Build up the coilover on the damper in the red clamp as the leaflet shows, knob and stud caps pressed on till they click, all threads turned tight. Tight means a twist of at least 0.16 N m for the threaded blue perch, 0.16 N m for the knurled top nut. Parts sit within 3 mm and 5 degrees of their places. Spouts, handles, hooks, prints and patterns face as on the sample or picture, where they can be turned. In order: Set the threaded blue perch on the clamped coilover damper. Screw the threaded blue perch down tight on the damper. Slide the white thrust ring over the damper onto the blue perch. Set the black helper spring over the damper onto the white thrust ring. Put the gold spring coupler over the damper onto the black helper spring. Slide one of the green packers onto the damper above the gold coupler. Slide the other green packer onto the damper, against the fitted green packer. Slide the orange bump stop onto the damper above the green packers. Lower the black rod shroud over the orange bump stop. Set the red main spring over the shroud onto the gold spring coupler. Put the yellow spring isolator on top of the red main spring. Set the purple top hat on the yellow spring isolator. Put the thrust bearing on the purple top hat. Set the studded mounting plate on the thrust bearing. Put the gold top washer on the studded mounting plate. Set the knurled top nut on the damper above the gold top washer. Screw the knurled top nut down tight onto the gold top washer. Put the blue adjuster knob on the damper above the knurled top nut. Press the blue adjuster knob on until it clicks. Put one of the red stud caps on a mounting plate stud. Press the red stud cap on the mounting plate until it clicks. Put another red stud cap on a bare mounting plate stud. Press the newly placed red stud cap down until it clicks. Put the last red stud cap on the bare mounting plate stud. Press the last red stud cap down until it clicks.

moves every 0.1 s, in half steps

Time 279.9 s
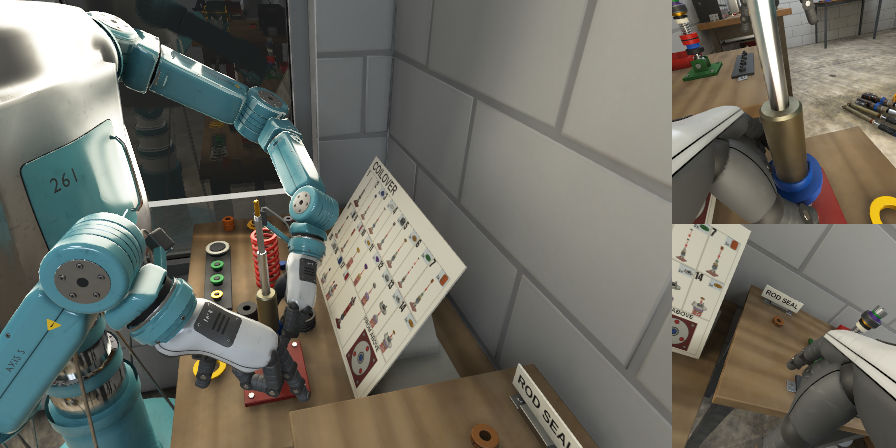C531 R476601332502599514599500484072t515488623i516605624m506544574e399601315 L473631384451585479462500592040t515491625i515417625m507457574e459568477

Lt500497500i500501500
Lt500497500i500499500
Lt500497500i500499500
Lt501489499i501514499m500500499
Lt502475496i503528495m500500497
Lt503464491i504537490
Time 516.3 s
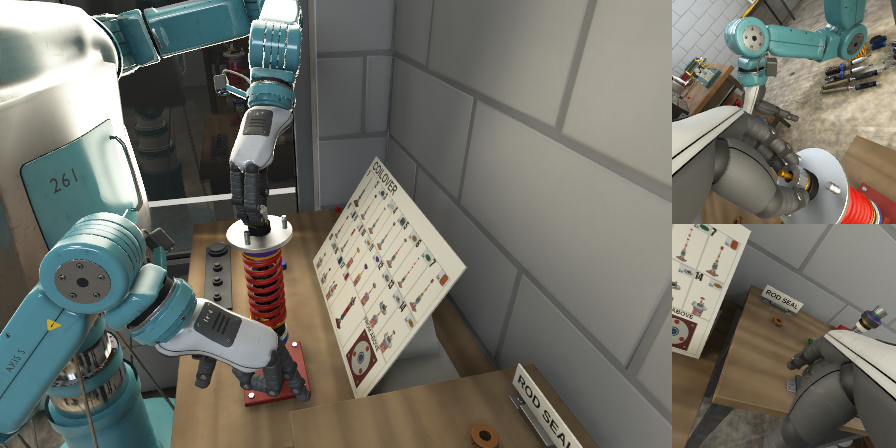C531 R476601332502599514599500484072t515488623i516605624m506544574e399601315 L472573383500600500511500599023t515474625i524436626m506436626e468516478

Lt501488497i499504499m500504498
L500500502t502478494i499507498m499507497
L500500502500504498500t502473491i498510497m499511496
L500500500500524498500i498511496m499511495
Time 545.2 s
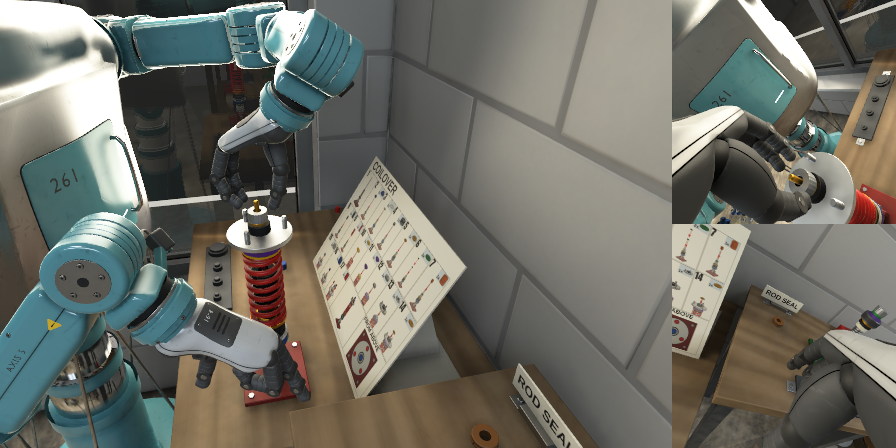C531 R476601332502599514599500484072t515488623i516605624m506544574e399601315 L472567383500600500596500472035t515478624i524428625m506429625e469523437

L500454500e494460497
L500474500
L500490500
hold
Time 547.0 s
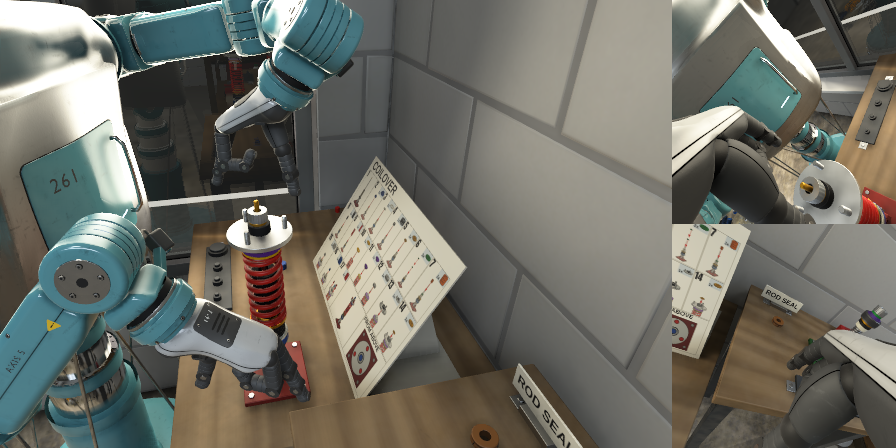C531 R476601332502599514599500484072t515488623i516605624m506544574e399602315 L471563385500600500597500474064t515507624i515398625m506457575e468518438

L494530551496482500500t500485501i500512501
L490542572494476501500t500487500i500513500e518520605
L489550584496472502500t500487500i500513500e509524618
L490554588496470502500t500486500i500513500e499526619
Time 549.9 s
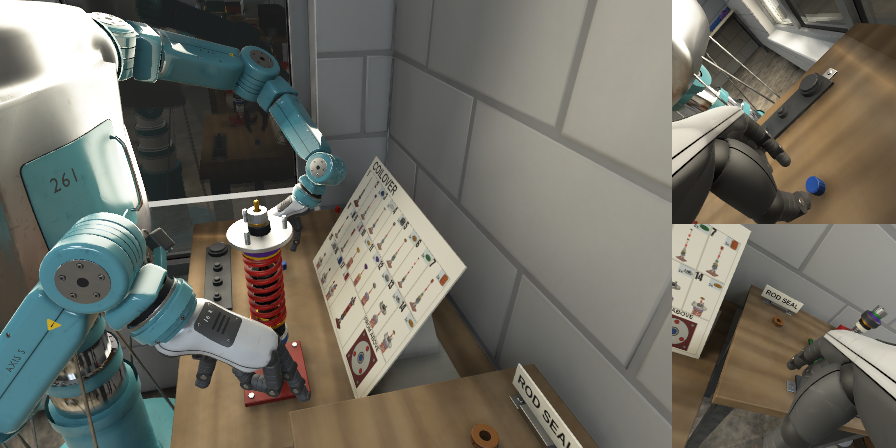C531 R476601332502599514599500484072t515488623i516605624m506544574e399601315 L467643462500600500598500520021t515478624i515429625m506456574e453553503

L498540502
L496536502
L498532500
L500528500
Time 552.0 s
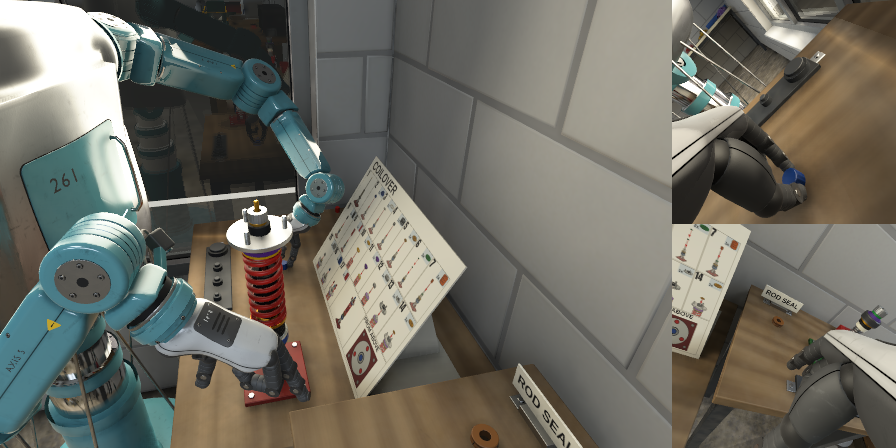C531 R476601332502599514599500484072t515488623i516605624m506544574e399601315 L467653462500600500598500520006t515469624i516441625m506456571e453558499

Lm500500497
Lt502484495m500500497
hold
Lm500500497
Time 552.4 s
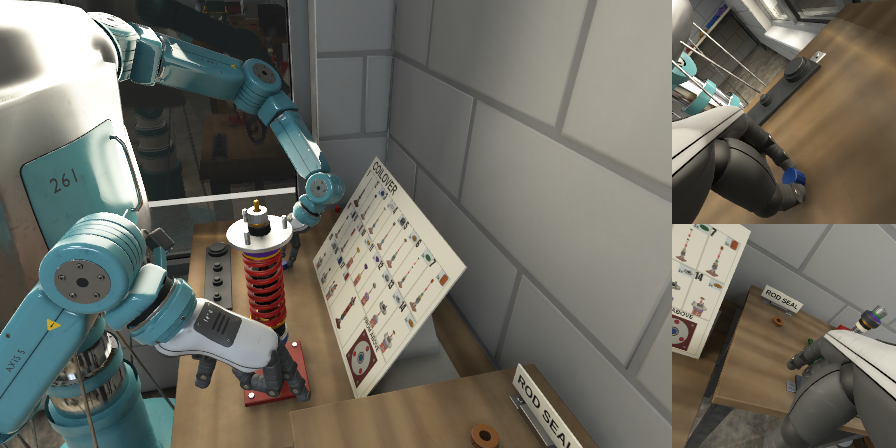C531 R476601332502599514599500484072t515488623i516605624m506544574e399601315 L467653462500600500598500520006t515469624i517441626m506456568e453558499

L500490500
L500468500t503484495m500500497
L497448488500496500500
L493434473500492500500m500499498e500462520
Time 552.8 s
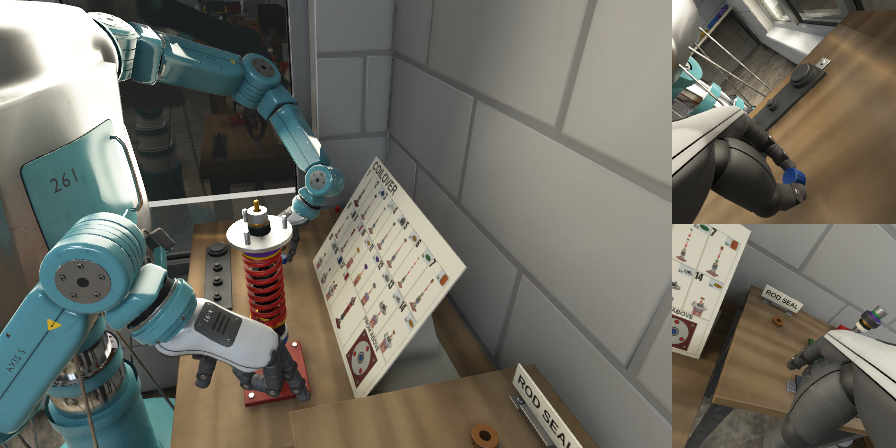C531 R476601332502599514599500484072t515488623i516605624m506544574e399601315 L466648462500600500598500521006t515469624i517441626m506456565e453555502

L487424457500488500500e502460518
L484416445500484500500e500462516
L483414441500482502500e501466510
L485414439500482502500e505468506
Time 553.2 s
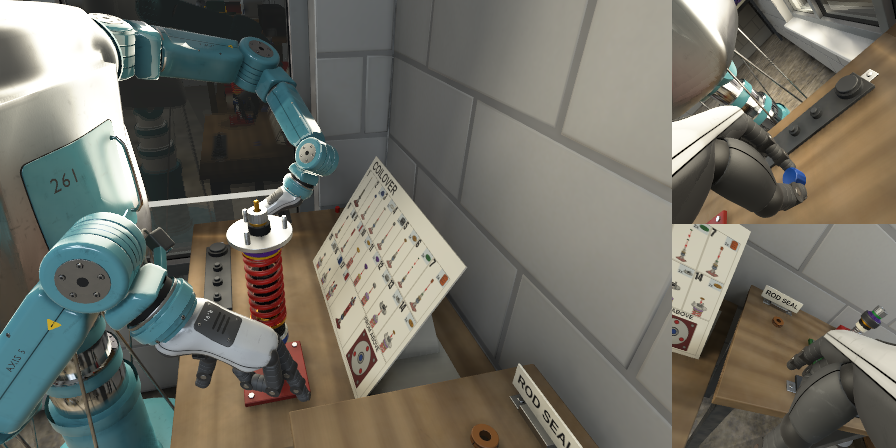C531 R476601332502599514599500484072t515488623i516605624m506544574e399601315 L464632452501600500595499530007t516469624i517441626m506455564e453547505

L487416437498482502500e508470499
L489416437498482500500e510468497
L493414436500482500500
L495416436500484502500
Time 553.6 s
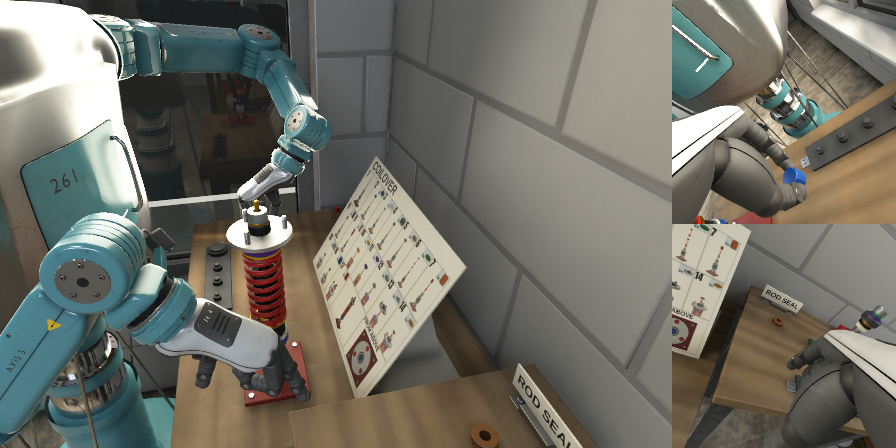C531 R476601332502599514599500484072t515488623i516605624m506544574e399602315 L461611437501600500590499544007t516469624i517441626m506455563e455540504

L499416436498484502500
L501418434498484500500
L501418434500482500500e523462469
L501418434500482500500e522458467
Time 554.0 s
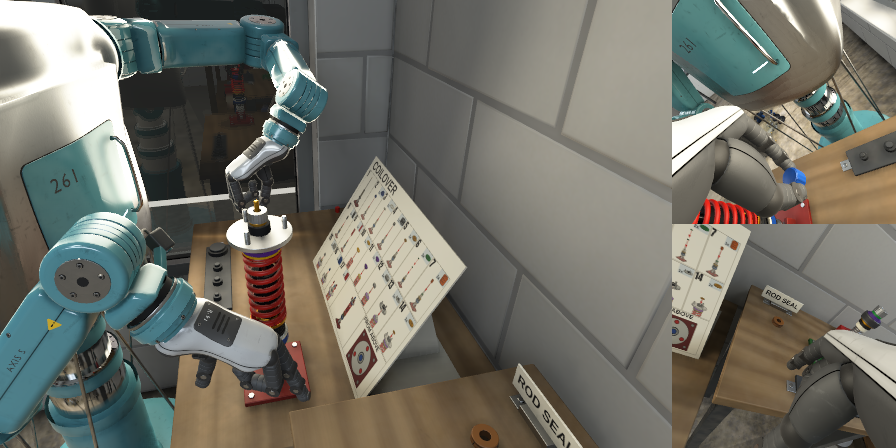C531 R476601333502599514599500484072t515488623i516605624m506544574e399602315 L461596425500600500585500553007t516469624i517441626m506455563e460533499

L503418433498482500500e522458463
L505420433498484500500e522460459
L510422428500484500500e523460451
L518428424500484500500t503483495m500500499e524462441
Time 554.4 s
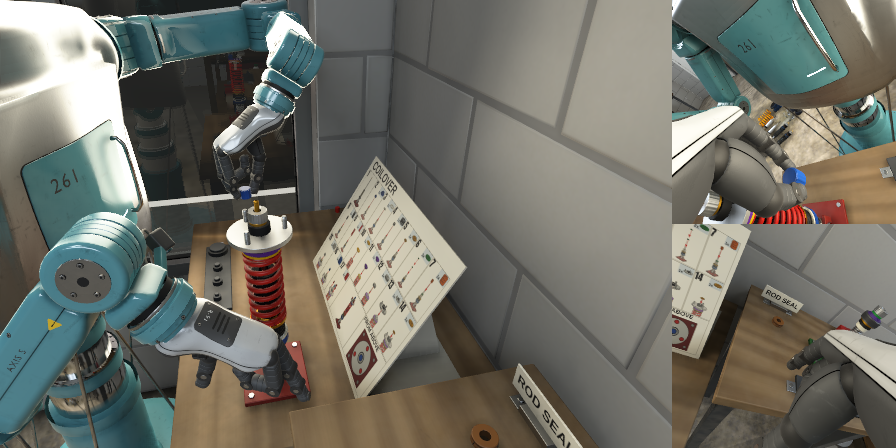C531 R476601333502599514599500484072t515488623i516605624m506544574e399602315 L462576409500600500576499564007t516469624i517441626m506455563e464524490

L525436421498484500500e523464433
L533444418498484500500
L535452420500486500500
L536458424500488500500
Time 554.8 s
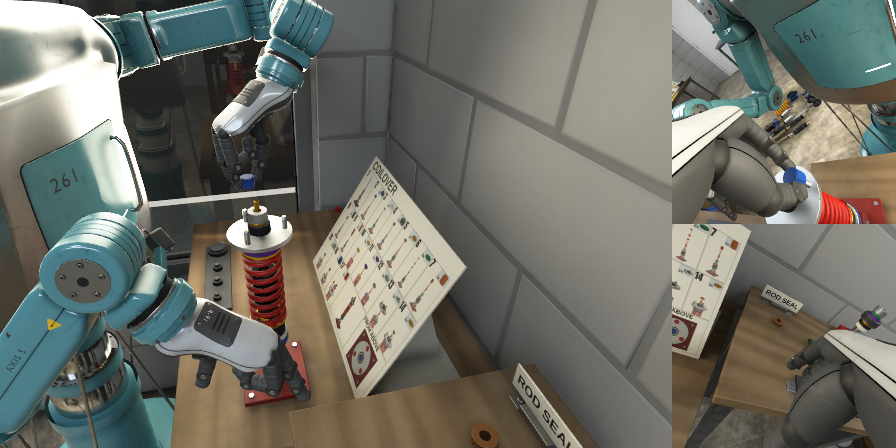C531 R476601332502599513599500484072t515488623i516605624m506544574e399602315 L468564392500600501569500573007t516469624i517441626m506455563e469518475

L528478441498490500500
L516506466
L507518489
L502514498
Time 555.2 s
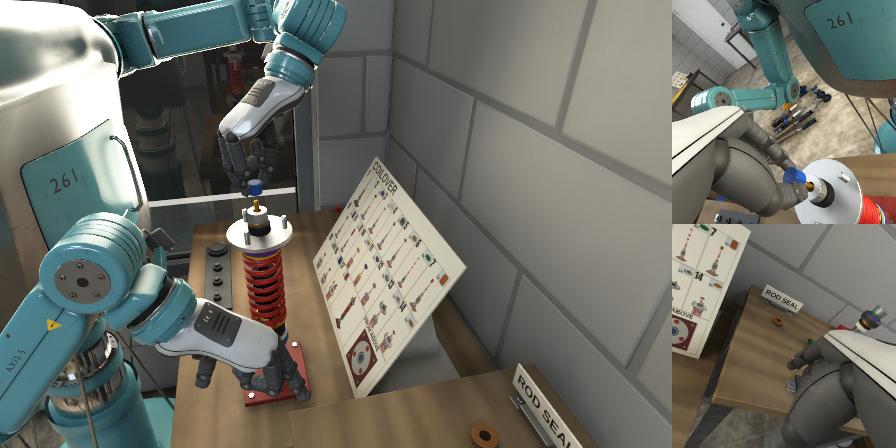C531 R476601332502599514599500484072t515488623i516605624m506544574e399602315 L472563383499600500566500575007t516469624i517441626m506455563e470518467

hold
hold
hold
L500504500e498494502
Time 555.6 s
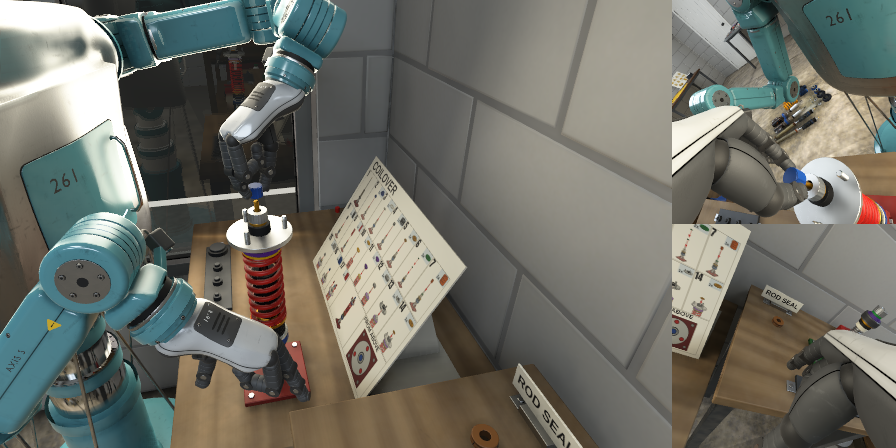C531 R476601332502599514599500484072t515488623i516605624m506544574e399602315 L472564383500600500566500575007t516469624i517441626m506455563e470518467

L500510498
L500514498
L500514500
L500514500
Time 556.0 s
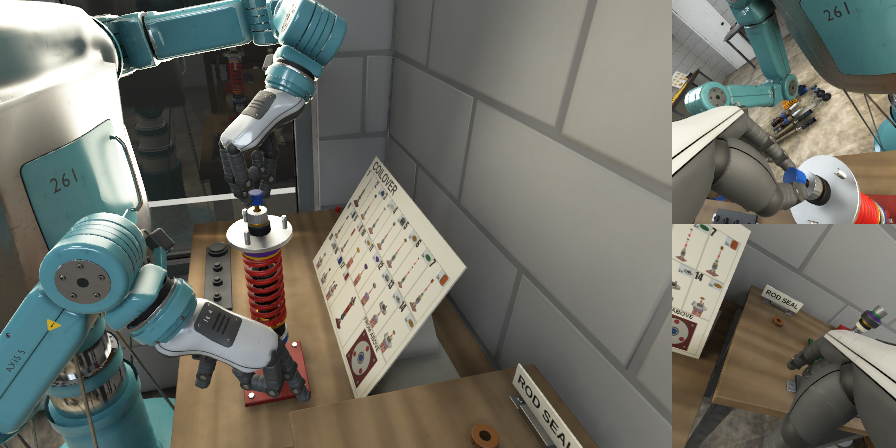C531 R476601332502599514599500484072t515488623i516605624m506544574e399601315 L472567383500600500566500575007t516469624i517441626m506455563e470519467

L500514500
hold
hold
hold
Lt502487496i501512496
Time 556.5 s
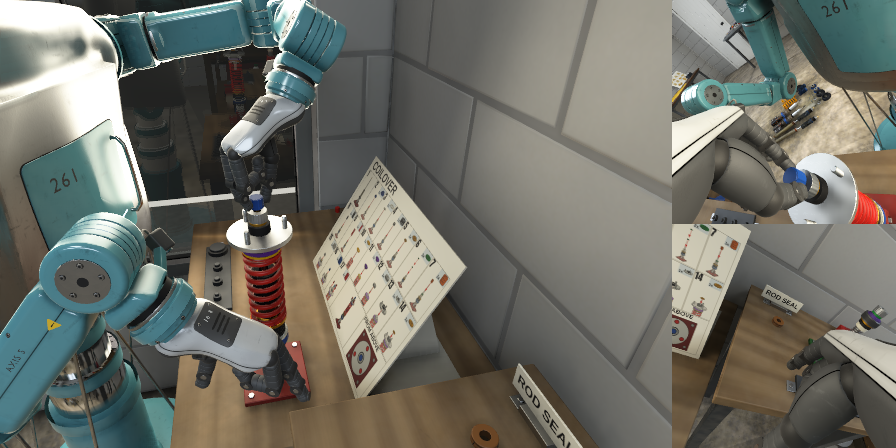C531 R476601332502599514599500484072t515488623i516605624m506544574e399601315 L472568383500600500566500575007t516469624i517441626m506455563e470520467

Lt501496499i500504499
Lt500501500i500499500
Li500499500
Lt499502500i500499500
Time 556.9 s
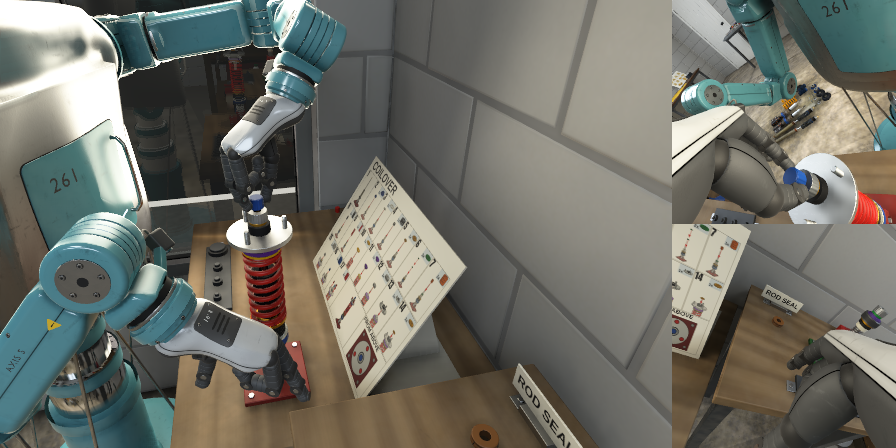C531 R476601332502599514599500484072t515488623i516605624m506544574e399601315 L472568383500600500566500575009t517471625i517439626m506455563e470520467

Lt500502500i500498500
Lt500506500i500493500m500500502
Lt499505500
Lt499502500i499496500m500502507
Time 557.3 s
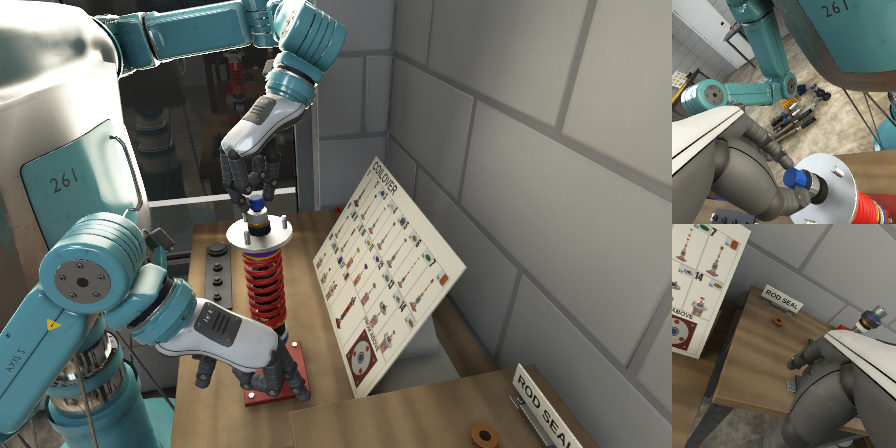C531 R476601332502599514599500484072t515488623i516605624m506544574e399601315 L472568383500600500566500575017t516476625i517433626m506455564e470520467

Lt499499500m500502508
Li499500499m500501507
L500492500m500500502
L500482500m500500502
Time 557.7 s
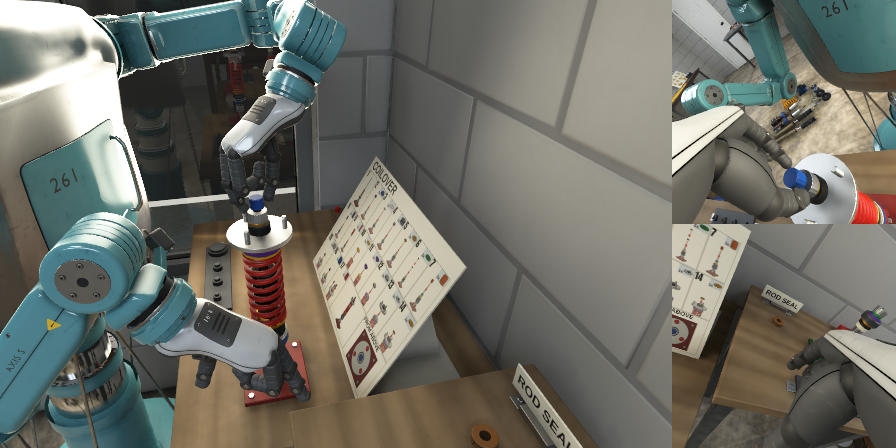C531 R476601332502599514599500484072t515488623i516605624m506544574e399601315 L472567383500600500566500575016t515475625i516432625m506457572e470520467

L500478500m500500502
L500482500
L500490502m500499501
L500496502m500499501
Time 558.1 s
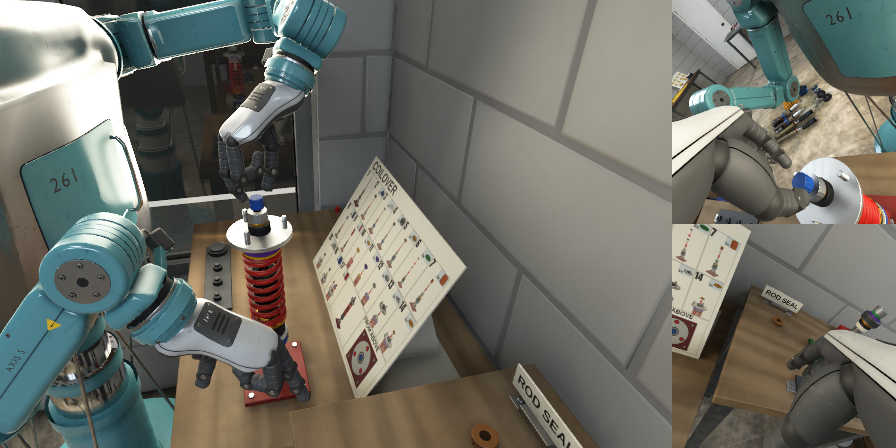C531 R476601332502599514599500484072t515488623i516605624m506544574e399601315 L472564383500600500566500575016t515475625i515432625m506457573e470518467

hold
Lt500497500i500501500
Lt500494500i500504500
hold
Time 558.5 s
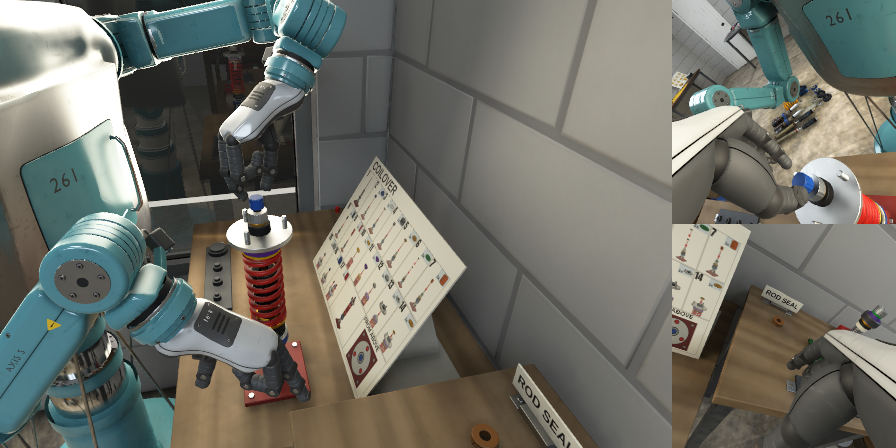C531 R476601332502599514599500484072t515488623i516605624m506544574e399601315 L472564383500600500566500575013t515472625i516433625m506456574e470518467

Lt500495500i500504500
Lt500495500i500504500
Lt500495500i500504500
Lt499495500i500504500
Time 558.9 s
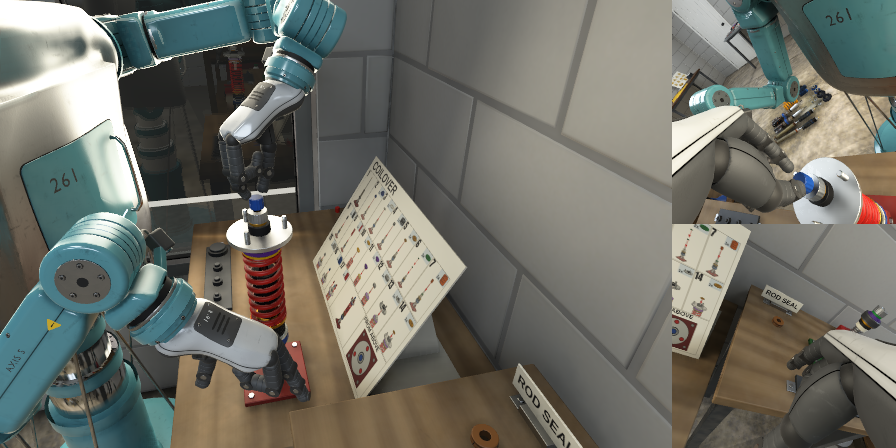C531 R476601332502599514599500484072t515488623i516605624m506544574e399601315 L472564383500600500566500575003t516465625i516439625m506456574e470518467

Lt499495500i500504500
Lt500495500i501504500
Lt500495500i500504500
Lt500495500i500504500
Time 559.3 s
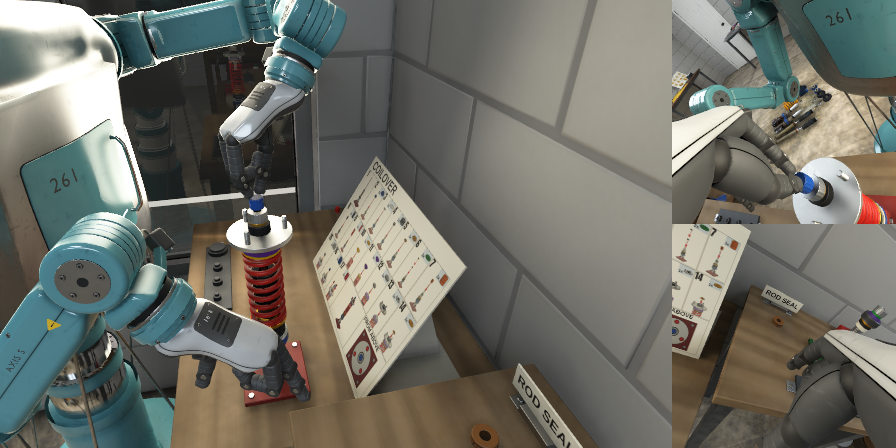C531 R476601332502599514599500484072t515488623i516605624m506544574e399601315 L472564383500600500566500575000t515459625i516443625m506456574e470518467

Li500504500
Li501505500
Lt500499499
Lt501494498i501505498m500500499
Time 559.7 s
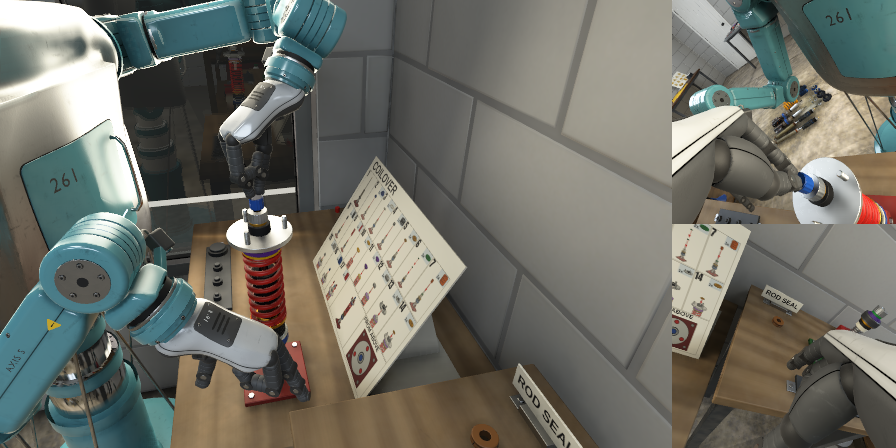C531 R476601332502599514599500484072t515488623i516605624m506544574e399601315 L472564383500600500566500575000t515458625i516446626m506456574e470518467

Lm500500497
hold
Lm500500497
L500504500m500500497
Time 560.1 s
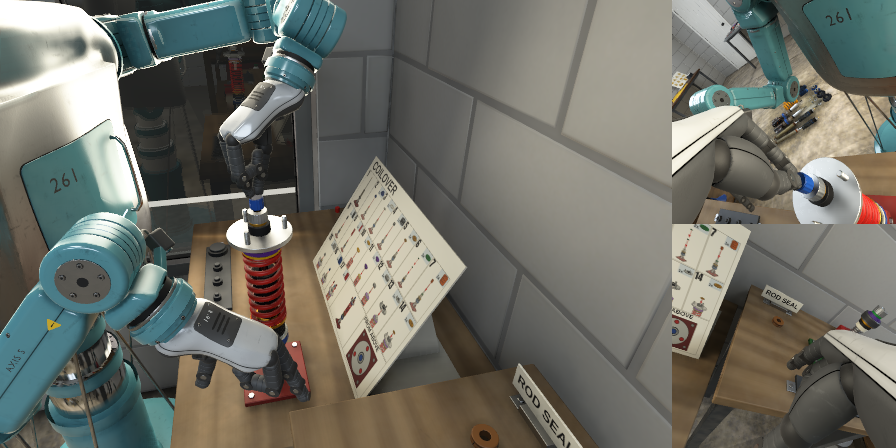C531 R476601332502599514599500484072t515488623i516605624m506544574e399601315 L472564383500600500566500575000t515457624i516446625m507456571e470518467

L502508502m500500497
L502512502t500496499
L502516502t500495498i501506498
L500520500t501490496i502511496m500500499
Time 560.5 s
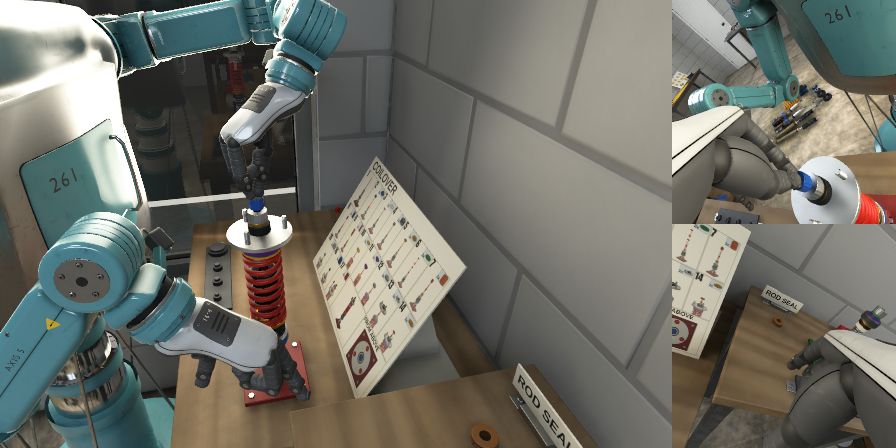C531 R476601333502599514599500484072t515488623i516605624m506544574e399601315 L472565383500600499566501576000t515456624i517446625m507456568e470519467

L500524500t501487495i502514495m500500497
L500528500t501489496i502512496
L500534500t500494498i501507498e502506498
L502536500t500493498m500500501e502506498
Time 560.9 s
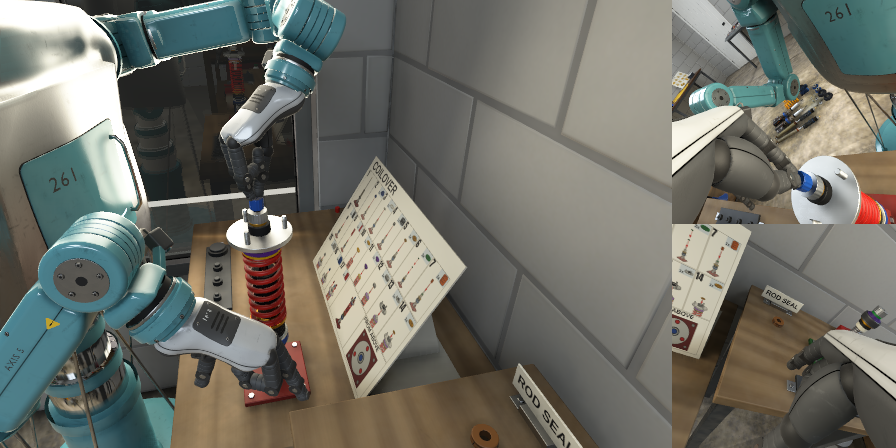C531 R475601333502599514599500484072t515488623i516605624m506544574e398601315 L472565383500600499565500576000t515456624i517446626m507456566e470518467

Lt500493498i501508497e502512500
L500526500
L500506500m500500501
L500486500
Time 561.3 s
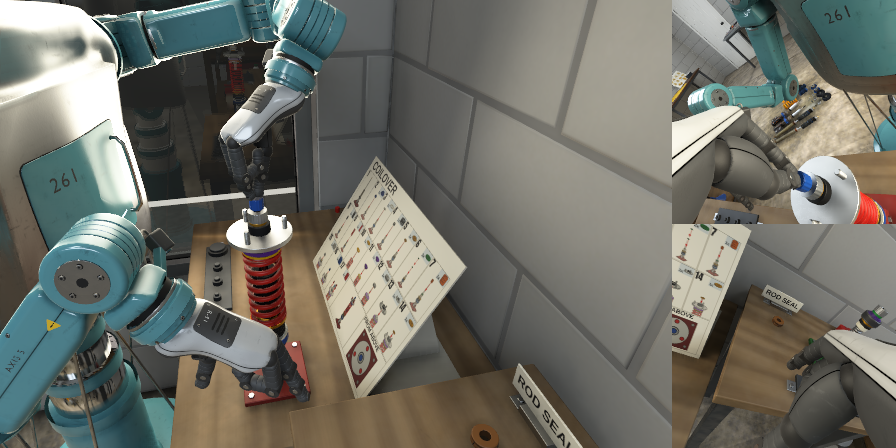C531 R476601332502599514599500484072t515488623i516605624m506544574e398602315 L472564383500600500566500575000t515456624i516446626m507456567e470518467

L500470500
L500466500
Lt501491497i501509497
Lt501490496i501510496m500500499
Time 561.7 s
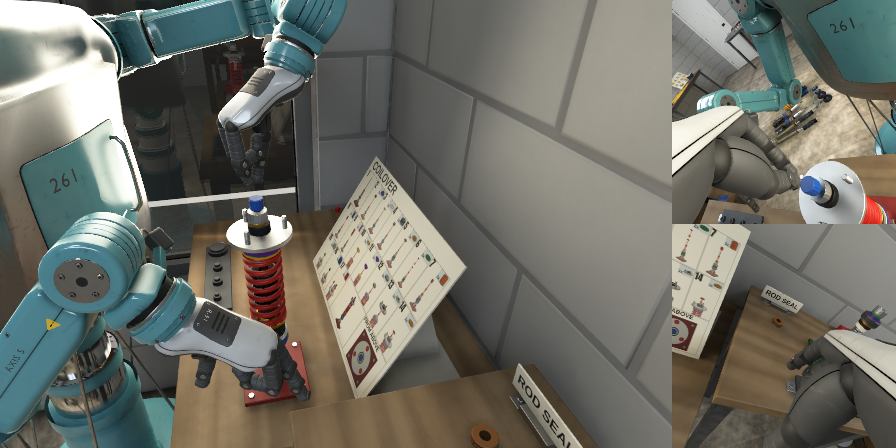C531 R476601332502599514599500484072t515488623i516605624m506544574e399601315 L472560383500600500566500575000t515456624i516446626m507456567e470516467

L500500500t501489496i502511496m500500498
Lt501488496i502512496
Lt502487495i503513495m500499498
Lt501495498i501506498m500500497
L502486500t501498498i500504498m500500499
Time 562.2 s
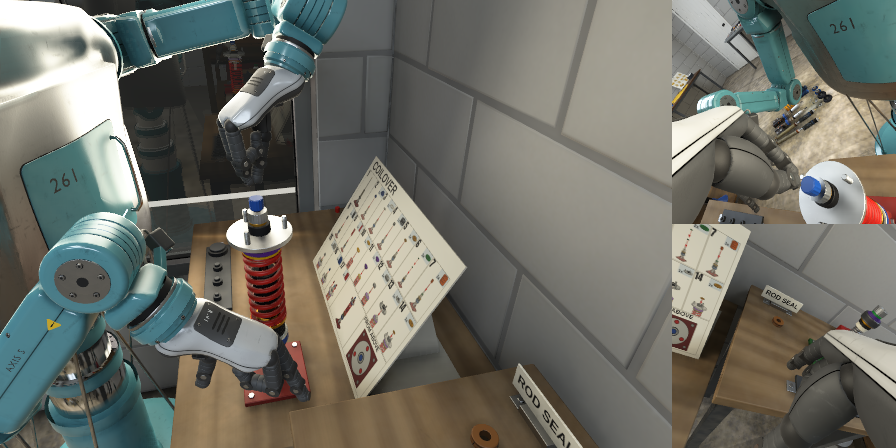C531 R476601332502599514599500484072t515488623i516605624m506544574e399601315 L472559383500600500566500575000t515456624i518446626m507455565e470516467

L500462500t500507500i499496500m500501503
L501448506500492498500t500516500i499487500m500499506
L506452517500482498500t500518500i499485500m500500506e485466528
L511464529498472496500t500513500
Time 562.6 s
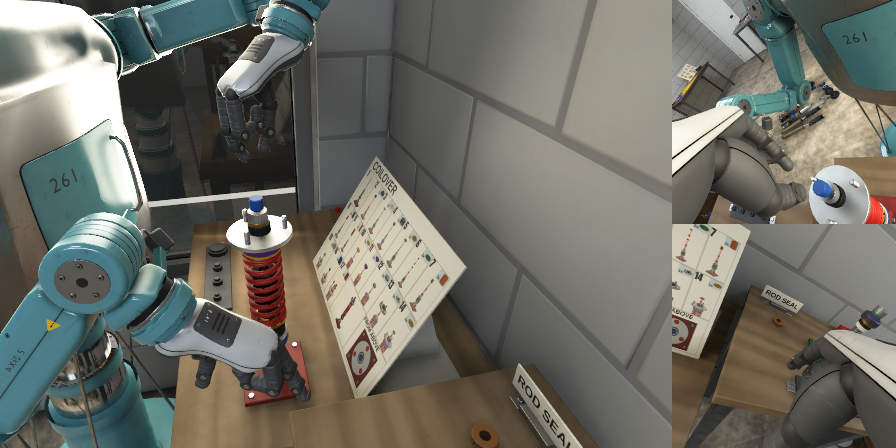C531 R476601332502599514599500484072t515488623i516605624m506544574e399601315 L472551385501600500561500579009t515469624i516436625m507456569e468511469

L512484537495466494500
L514498539497462494500m500500502
L514502539497460494500
L514502539497460494500m500500502
